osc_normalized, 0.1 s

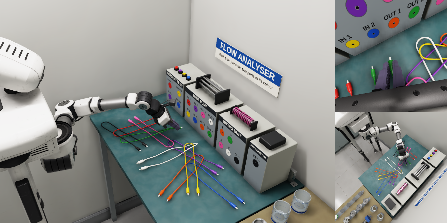R 788 93 59, 63 -19 -76, -28 -96 0, 8. Base. Camera 149 -954 1028, 40 71 -58, 87 -49 0

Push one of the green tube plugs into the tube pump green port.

[0.002, -0.133, 0.032, -0.010, -0.019, 0.081, 1.00, 0.000, 0.000, 0.000]
